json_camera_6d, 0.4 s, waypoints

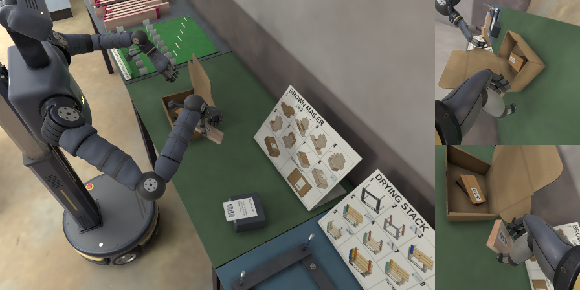R -38 -69 1282, 11 73 68, 32 -67 67, 53, tips 15 10 124, 21 79 125, 4 78 125, -12 72 121, -28 74 109. L -232 -333 1532, 46 38 80, -43 -69 58, 37, tips 15 -21 124, 21 -72 125, 4 -73 125, -13 -73 122, -27 -75 109. Base. Camera 1933, 0 -61 -79
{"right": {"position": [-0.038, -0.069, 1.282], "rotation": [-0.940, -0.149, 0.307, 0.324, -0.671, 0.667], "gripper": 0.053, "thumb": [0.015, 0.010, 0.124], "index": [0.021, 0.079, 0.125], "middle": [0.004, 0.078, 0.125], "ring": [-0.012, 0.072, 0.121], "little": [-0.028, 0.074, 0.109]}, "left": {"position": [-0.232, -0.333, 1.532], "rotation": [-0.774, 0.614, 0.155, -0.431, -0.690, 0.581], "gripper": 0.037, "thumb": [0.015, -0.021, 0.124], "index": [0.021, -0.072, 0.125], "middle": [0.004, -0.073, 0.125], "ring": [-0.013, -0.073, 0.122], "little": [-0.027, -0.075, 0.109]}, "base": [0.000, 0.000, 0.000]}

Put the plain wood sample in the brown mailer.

{"right": {"position": [-0.101, -0.126, 1.312], "rotation": [-0.826, -0.225, 0.517, 0.546, -0.544, 0.637], "gripper": 0.038, "thumb": [0.017, 0.032, 0.121], "index": [0.021, 0.061, 0.122], "middle": [0.004, 0.073, 0.124], "ring": [-0.012, 0.071, 0.121], "little": [-0.028, 0.074, 0.109]}, "left": {"position": [-0.232, -0.333, 1.531], "rotation": [-0.774, 0.614, 0.155, -0.431, -0.690, 0.581], "gripper": 0.037, "thumb": [0.015, -0.021, 0.124], "index": [0.021, -0.072, 0.125], "middle": [0.004, -0.073, 0.125], "ring": [-0.013, -0.074, 0.122], "little": [-0.027, -0.075, 0.109]}, "base": [0.000, 0.000, 0.001]}
